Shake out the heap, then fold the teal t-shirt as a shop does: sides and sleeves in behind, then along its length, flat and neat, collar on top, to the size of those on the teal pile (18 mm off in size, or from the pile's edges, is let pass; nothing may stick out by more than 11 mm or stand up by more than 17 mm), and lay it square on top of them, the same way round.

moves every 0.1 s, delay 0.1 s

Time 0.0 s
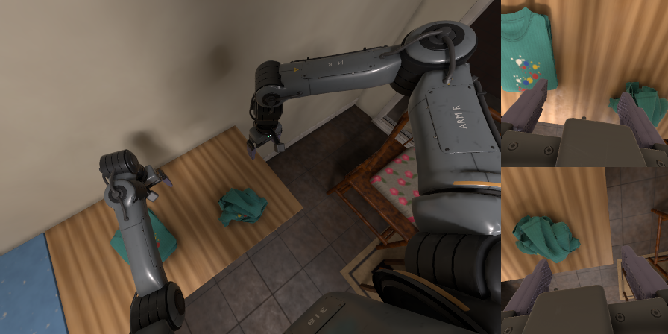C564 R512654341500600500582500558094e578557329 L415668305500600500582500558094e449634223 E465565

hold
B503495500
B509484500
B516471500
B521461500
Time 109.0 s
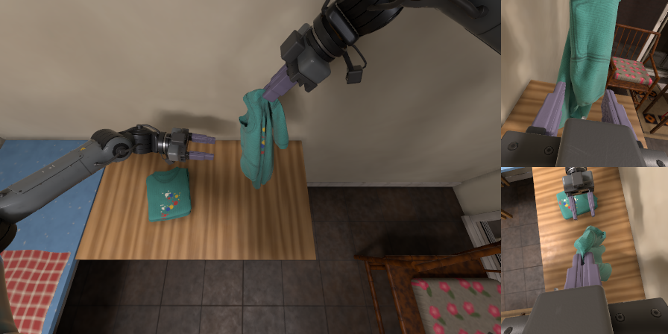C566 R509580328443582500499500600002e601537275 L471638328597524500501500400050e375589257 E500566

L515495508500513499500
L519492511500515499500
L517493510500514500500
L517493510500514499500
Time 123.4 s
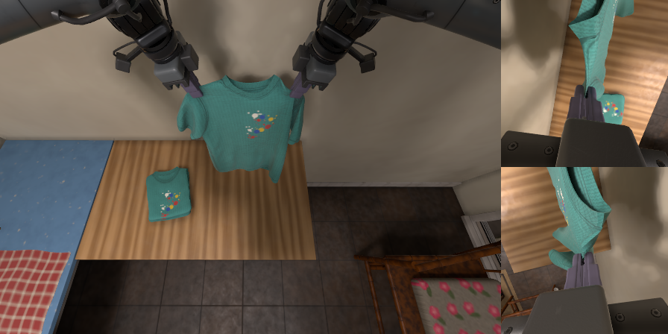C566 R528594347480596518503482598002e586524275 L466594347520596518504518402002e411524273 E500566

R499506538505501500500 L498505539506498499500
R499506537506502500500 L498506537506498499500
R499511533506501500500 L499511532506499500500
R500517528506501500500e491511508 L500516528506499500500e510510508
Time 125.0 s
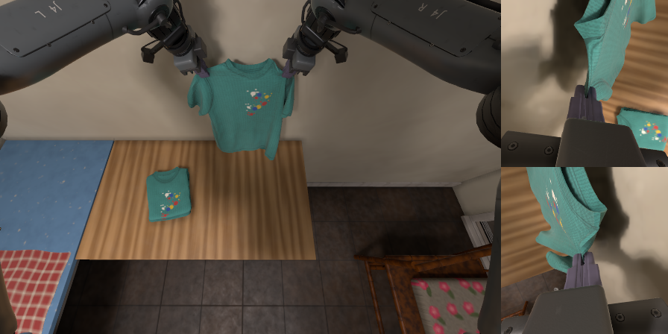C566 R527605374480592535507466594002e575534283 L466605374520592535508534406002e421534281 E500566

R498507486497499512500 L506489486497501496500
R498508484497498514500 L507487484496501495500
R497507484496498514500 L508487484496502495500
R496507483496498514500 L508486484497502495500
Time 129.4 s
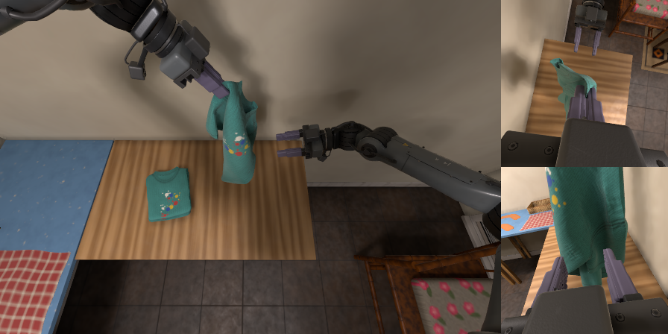C566 R525637330403524500500501600050e623584262 L486580330557582500500500400002e398530270 E500566

hold
hold
hold
hold
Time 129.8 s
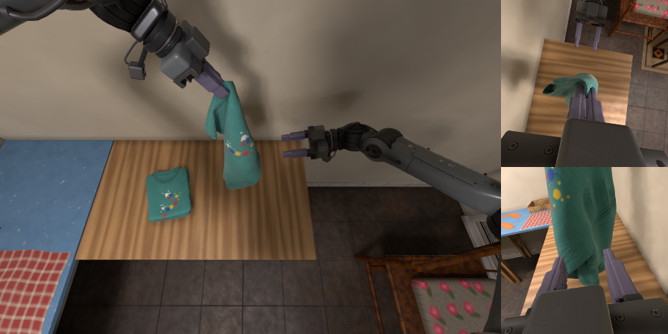C566 R526637330403524500500501600050e623584262 L486580330557582500500500400002e398530270 E500566

hold
hold
hold
hold
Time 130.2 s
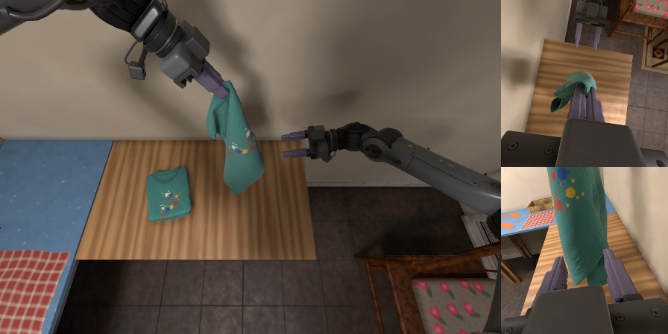C566 R526637330403524500500501600050e623584262 L486580330557582500500500400002e398530270 E500566

hold
hold
hold
hold
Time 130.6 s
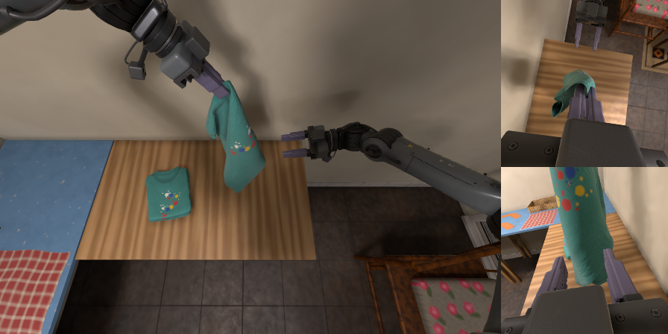C566 R526637330403524499500501600050e623584262 L486580330557582500500500400002e398530270 E500566

hold
hold
hold
hold
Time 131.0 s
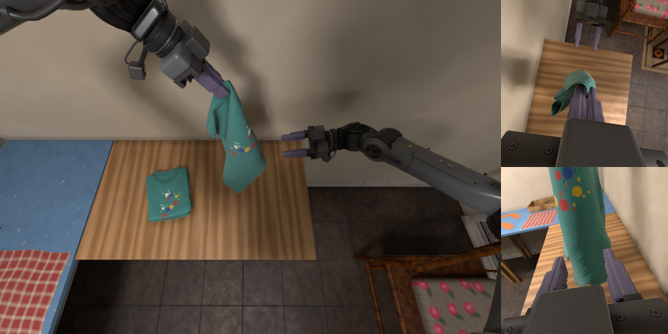C566 R526637330403524499500501600050e623584262 L486580330557582500500500400002e398530270 E500566

hold
hold
hold
hold
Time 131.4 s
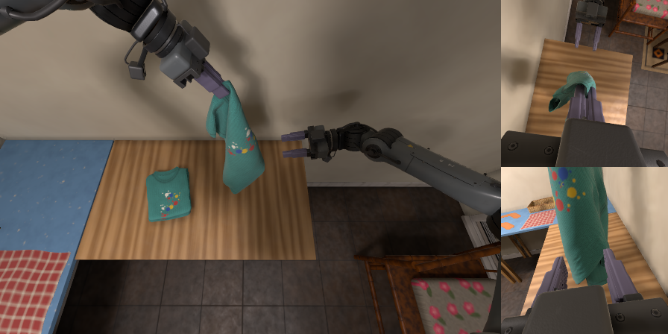C566 R526637330403524499500501600050e623584262 L486580330557582500500500400002e398530270 E500566

hold
hold
hold
hold
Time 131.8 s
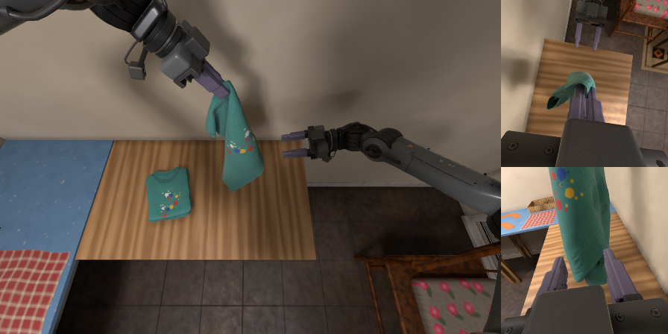C566 R526637330403524499500501600050e623584262 L486580330557582500500500400002e398530270 E500566

hold
hold
hold
hold
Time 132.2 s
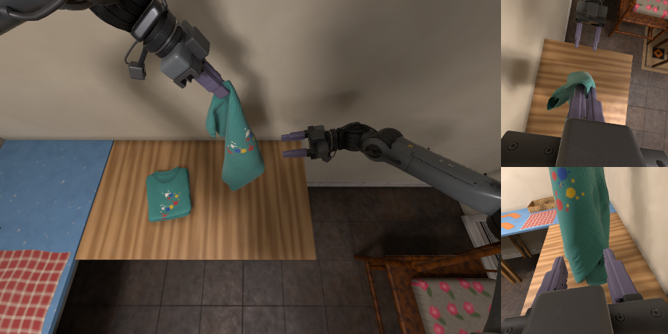C566 R526637330403524499500501600050e623584262 L486580330557582500500500400002e398530270 E500566

hold
hold
hold
hold
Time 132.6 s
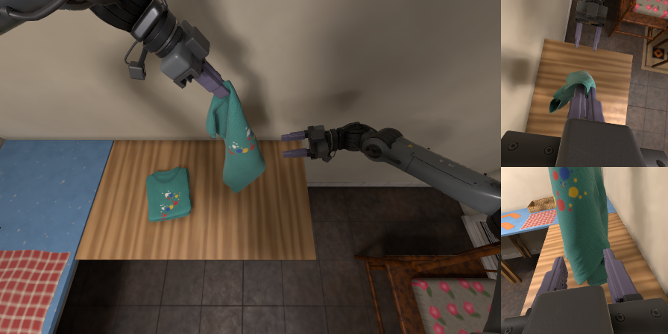C566 R526637330403524500500501600050e623584262 L486580330557582500500500400002e398530270 E500566

hold
hold
hold
hold
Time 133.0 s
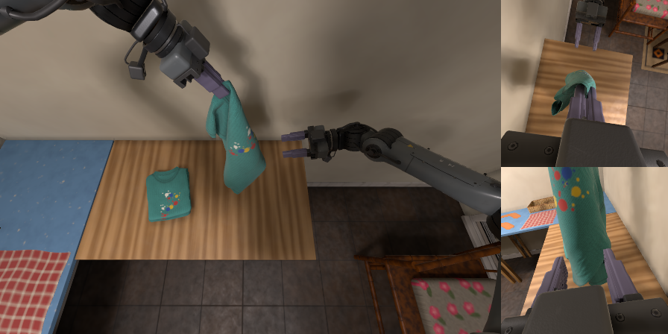C566 R526637330403524499500501600050e623584262 L486580330557582500500500400002e398530270 E500566

hold
hold
hold
hold
hold
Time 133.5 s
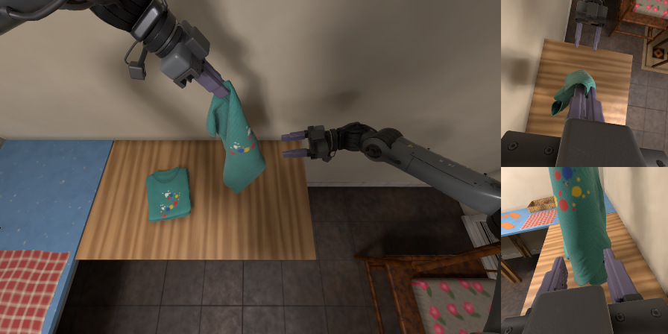C566 R526637330403524499500501600050e623584262 L486580330557582500500500400002e398530270 E500566

hold
hold
hold
hold
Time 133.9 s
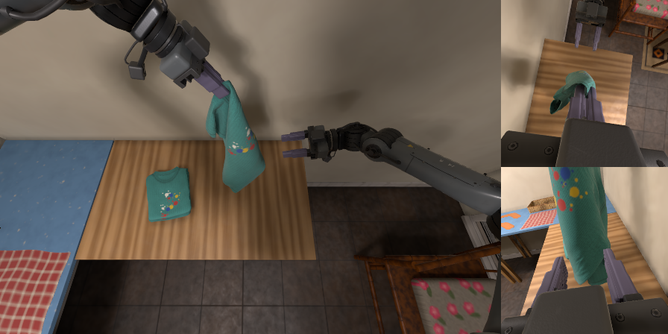C566 R526637330403524499500501600050e623584262 L486580330557582500500500400002e398530270 E500566

hold
hold
hold
hold
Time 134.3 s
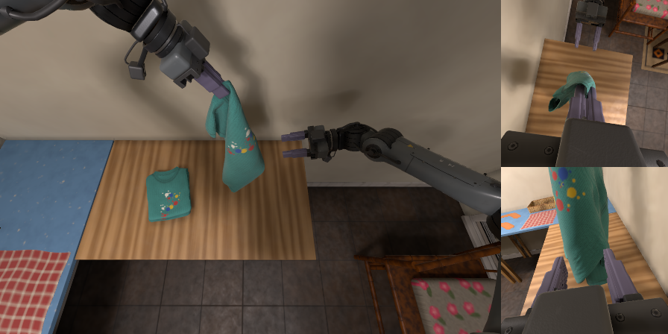C566 R526637330403524499500501600050e623584262 L486580330557582500500500400002e398530270 E500566

hold
hold
L500500500503505500500
L500500500506511501500
L500499499507513501500
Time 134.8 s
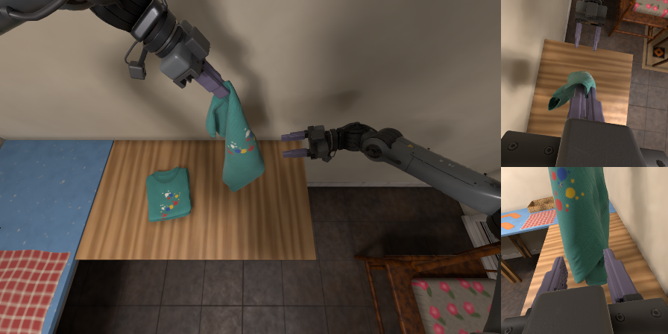C566 R526637330403524499500501600050e623584262 L486580330557582500494503400002e399529270 E500566

L501499499507513501500
L500500500508512501500
L500500500508512501500
L500500500507513502500
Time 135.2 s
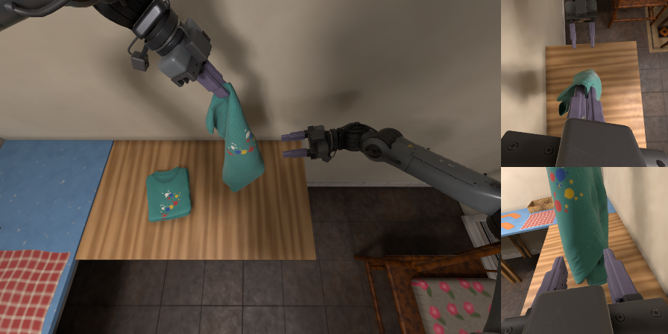C566 R526637330403524500500501600050e623584262 L486580330555584498475515404002e400527269 E500566

L500500500507513502500
L500499500507513501500e504491497
L500500500507513501500
L500500500508512501500
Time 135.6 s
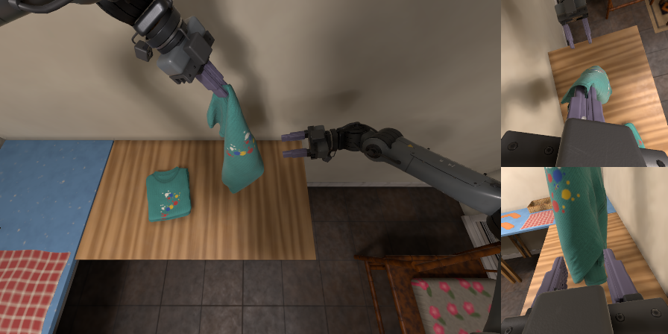C566 R526637330403524500500501600050e623584262 L486580330552585497456524413002e403524269 E500566

L500500500508512501500
L499500500507513502500
L500500500507513502500
L500499500507513501500
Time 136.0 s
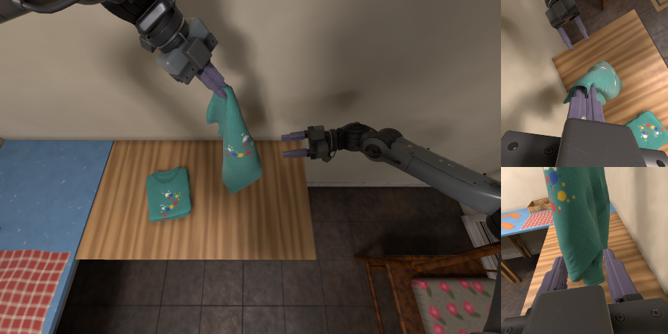C566 R526638330403524500500501600050e623584262 L486580330550587497439532427002e405521268 E500566

L500499500507512501500
L500500500508512501500
L500500500508513501500
L500500500507513501500
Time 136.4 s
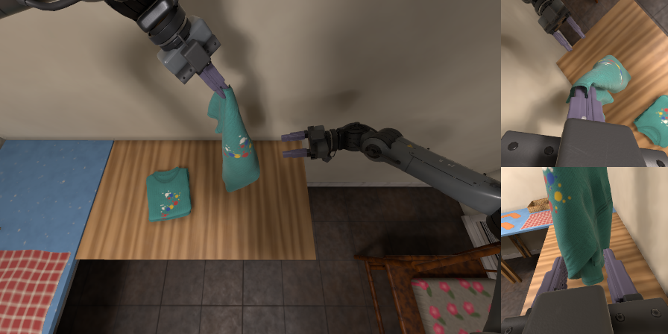C566 R526638330403524499500501600050e623584262 L486580330548588497426538444002e406519267 E500566

L500500500507513502500
L500500500507512502500
L500499500507512501500
L499500500507513501500
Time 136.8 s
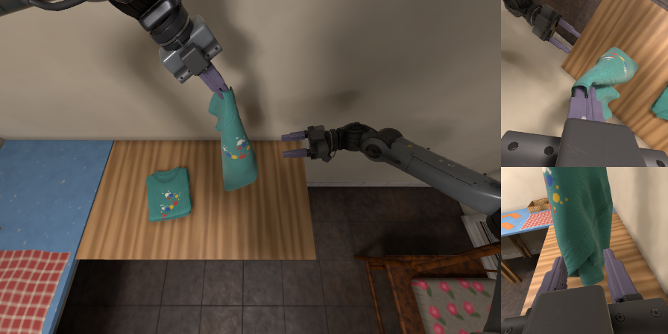C566 R526638330403524499500501600050e623584262 L486580330545589498416541464002e408516266 E500566

L500500500507513501500
L501499500508513501500
L500499501507511501500e504492495
L500500501504507501500
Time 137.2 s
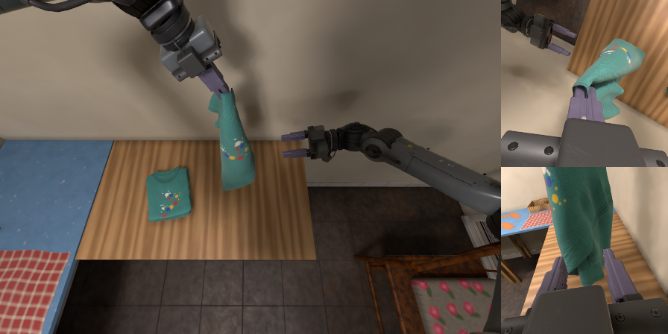C566 R526638330403524500500501600050e623584262 L486580330543590499411543486002e410513264 E500566

hold
hold
hold
hold
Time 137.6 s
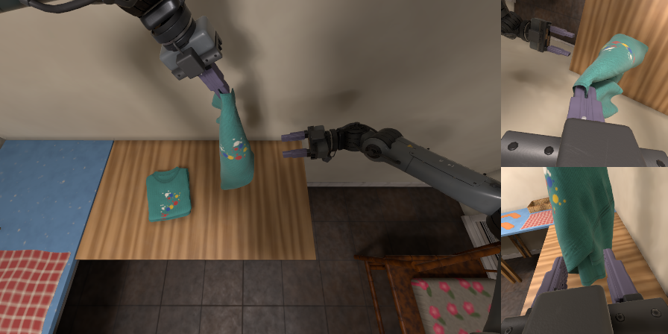C566 R526638330403524499500501600050e623584262 L486580330542591500410542491002e410513264 E500566

hold
hold
hold
hold
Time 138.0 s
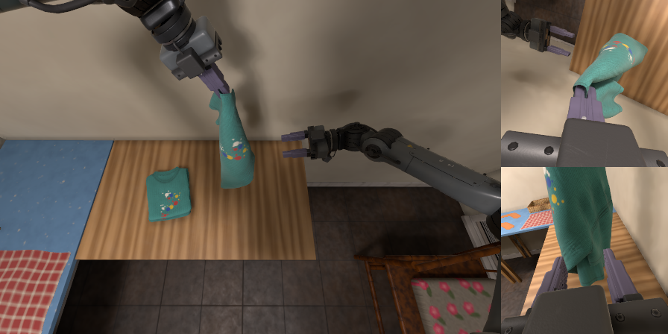C566 R526638330403524500500501600050e623584262 L486580330542591500410542491002e410513264 E500566

hold
hold
hold
hold
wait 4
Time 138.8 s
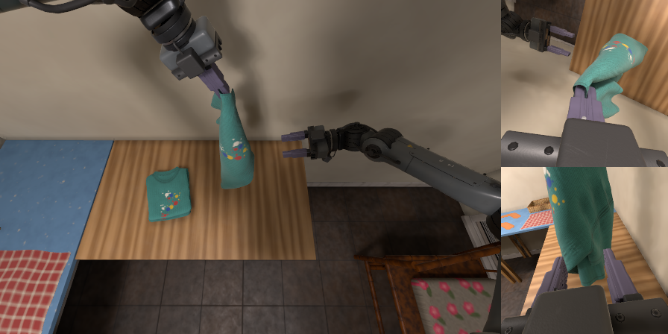C566 R526638330403524500500501600050e623584262 L486580330542591500410542491002e410513264 E500566

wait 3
R499500502500497500500 L499499499503507501500
R498499504500495500500 L499499499505513501500
R497498506500494500500 L500500499506515501500
R498499505500494500500 L500500499506516502500
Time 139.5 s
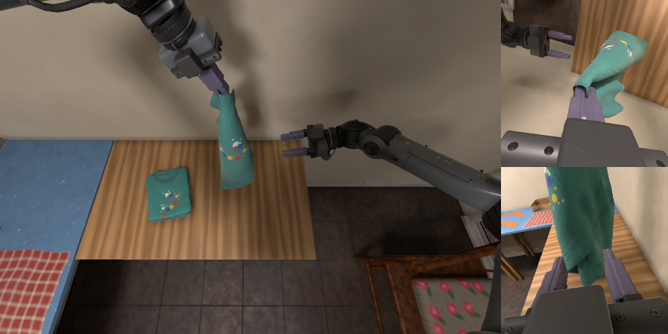C566 R525637331403524495495501600050e619583265 L486580330541591499409541504002e412511264 E500566

R497499505500494500500 L500500499506516502500
R498499505500494500500 L500500499505515501500
R498499505500494500500 L500500499505515501500
R498499505500494500500 L500499499506515502500
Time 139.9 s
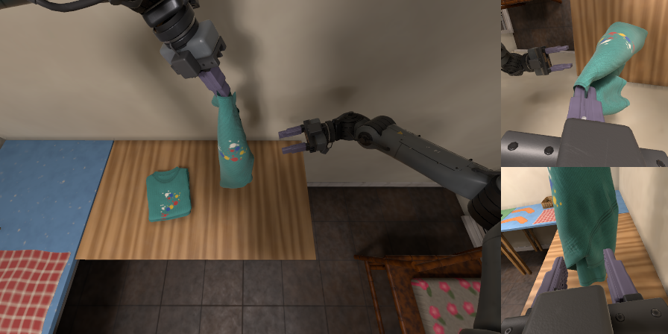C566 R524637333404524485485501599050e613583271 L486580329539592497412538530002e415509263 E500566

R497499505501494500500 L499499499506515502500
R498499505501494500500 L499500499506515502500e504498500
R498499505500494500500 L500500499506515502500
R498499505500494500500 L500500499505516501500
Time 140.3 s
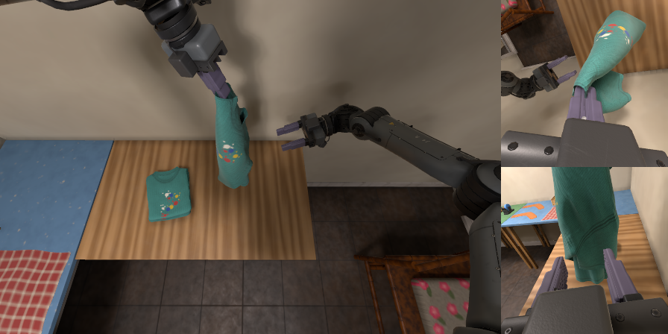C566 R524636336406524477476500597050e606582276 L486580328535594497421531553002e417507262 E500566

R498499505500494500500 L500500499505516501500
R498499505500494500500 L500500499506515502500e504499500
R498499505500494500500 L500500499506515502500
R498499505500494500500 L499500499506515502500
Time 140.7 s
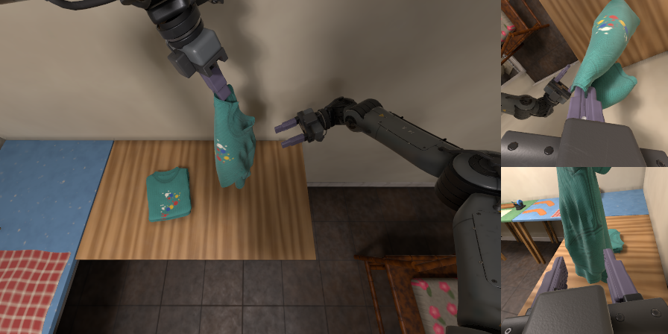C566 R523636338408524468467500594050e598581280 L486580328532595497435524573002e420506262 E500566

R498499506500494500500 L500499499506515502500e502499500
R498499506500494500500 L500500499505515501500
R498499505500493500500 L500500500505515501500
R498500505500493500500 L500499499506516502500e503498499
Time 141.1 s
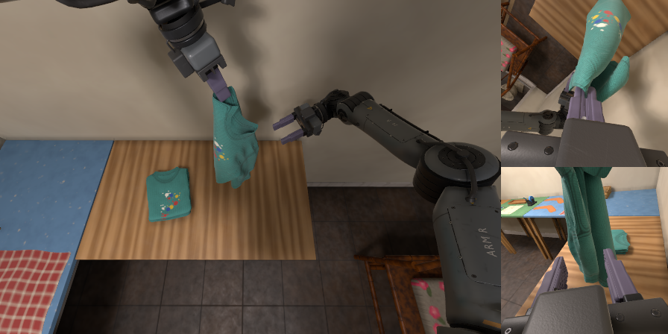C566 R522635340412524459458500591050e587583285 L486580328529596498454516587002e421505261 E500566

R498500505500494500500 L499500499506516502500
R499499504500495500500 L500500500505514501500
R499499502500497500500 L500500500503508501500
hold
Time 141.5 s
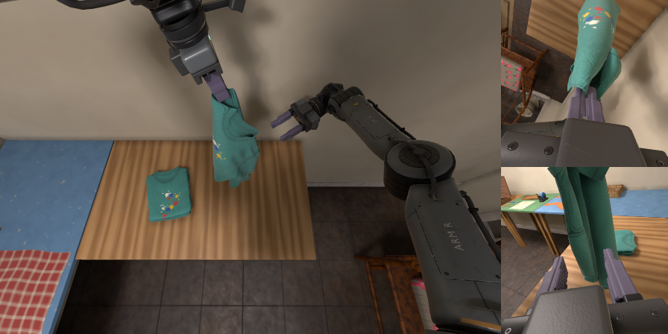C566 R521635342416524452450500587050e576586286 L486580327526596500474507596002e422504260 E500566

L500500499500501500500
hold
L500499500
hold
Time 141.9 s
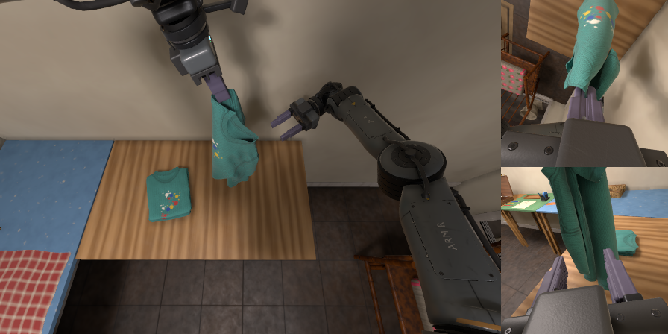C566 R521635342416524451450500587050e576586286 L486580327526597500475507597002e422504260 E500566

hold
hold
hold
hold
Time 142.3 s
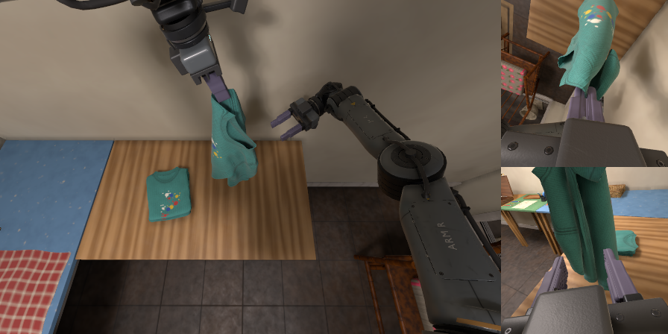C566 R521635342416524451450500587050e576586286 L486580327526597500475507597002e422504260 E500566

hold
hold
hold
hold
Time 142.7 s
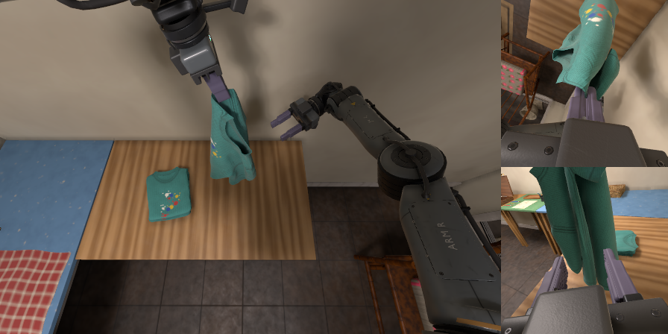C566 R521635342416524451450500587050e576586286 L486580327526597500475507597002e422504260 E500566

hold
hold
hold
hold
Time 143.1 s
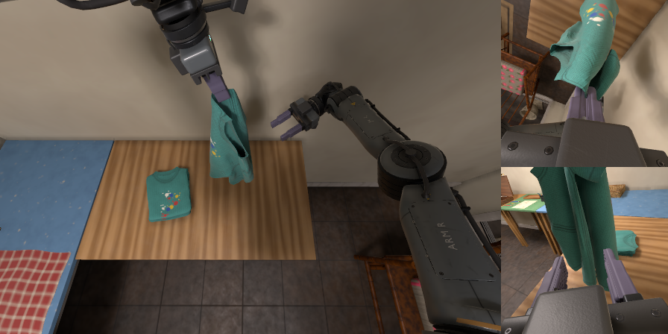C566 R521635342416524451450500587050e576586286 L486580327526597500475507597002e422504260 E500566

hold
hold
hold
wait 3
R499500496500506500495
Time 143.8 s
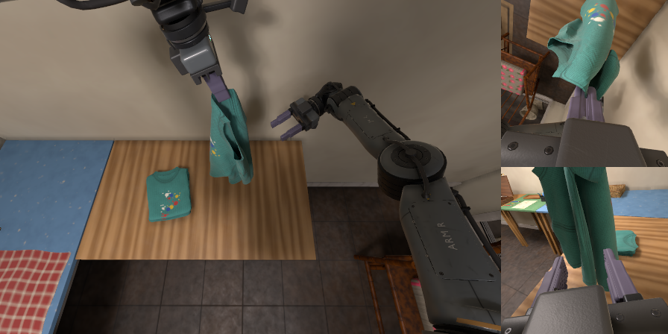C566 R521635342416524451450500587050e576586286 L486580327526597500475507597002e422504260 E500566

R497501491500511500500
R499500487500513500500
R496500485500515500500
R497499484500517500500e553505472 L500500500
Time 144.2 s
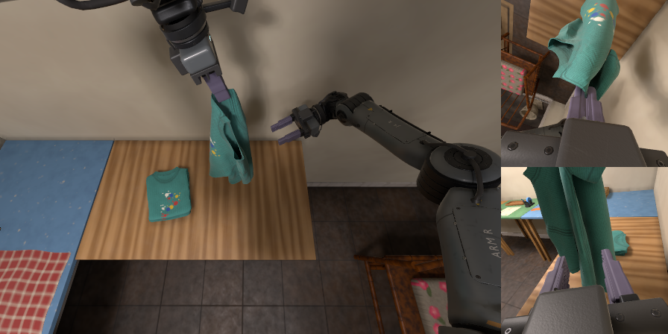C566 R520636337408524469468500595045e600581280 L486580327526596500475507597002e422504260 E500566

R498499484500517500500e547512468
R499500484500517499500
R499500485500517500500
R498500485500517500500
